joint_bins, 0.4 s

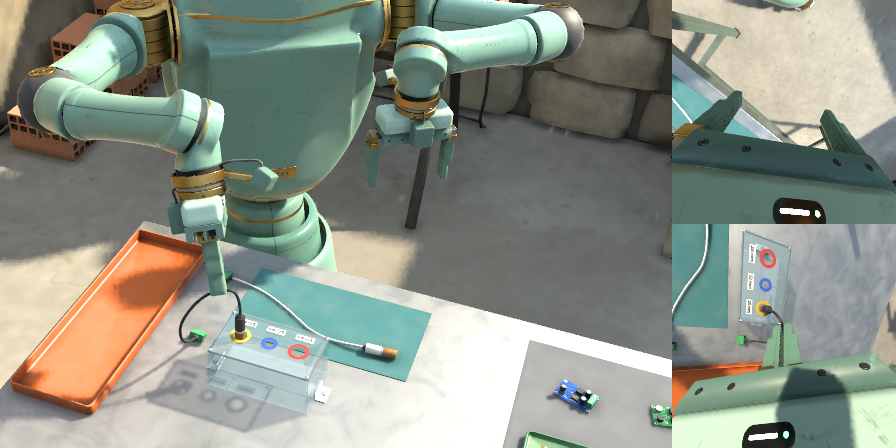R joints 111 35 -80 76 -133 100 -69, 690 -221 161, 43 6 -90, 89 -21 41, 3. L joints 119 36 -89 112 144 -116 116, 458 129 126, 0 0 -100, 0 100 0, 110. Torso joints 218. Camera 1589 -374 965, -75 26 -61, 29 96 5

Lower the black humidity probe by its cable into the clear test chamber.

127 128 128 128 128 127 128 0 128 128 128 128 128 128 128 255 128
